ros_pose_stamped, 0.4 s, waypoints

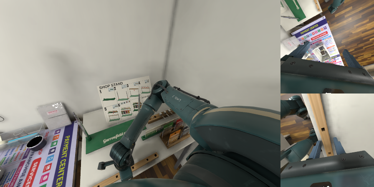R 270 -78 16, 0 0 -100, 98 -17 0, 41. L 337 318 553, 0 0 -100, -68 73 1, 110. Base. Head -35 35. Camera 101 -50 606, 67 -46 -58, -57 -82 0
right_pose: {position: {x: 0.2703, y: -0.0777, z: 0.0160}, orientation: {x: -0.766, y: -0.643, z: -0.001, w: 0.001}}
right_gripper: {position: 0.0407}
left_pose: {position: {x: 0.3365, y: 0.3180, z: 0.5530}, orientation: {x: 0.368, y: -0.930, z: -0.003, w: 0.001}}
left_gripper: {position: 0.1100}
base: {forward: 0.0000, left: 0.0000, turn_left: 0.000}
head: {pan: -0.607, tilt: 0.619}

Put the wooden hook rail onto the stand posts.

right_pose: {position: {x: 0.2705, y: -0.0778, z: 0.0164}, orientation: {x: -0.764, y: -0.646, z: 0.000, w: 0.001}}
right_gripper: {position: 0.0007}
left_pose: {position: {x: 0.3365, y: 0.3178, z: 0.5531}, orientation: {x: 0.367, y: -0.930, z: -0.003, w: 0.003}}
base: {forward: 0.0005, left: -0.0004, turn_left: 0.001}
head: {pan: -0.604, tilt: 0.618}
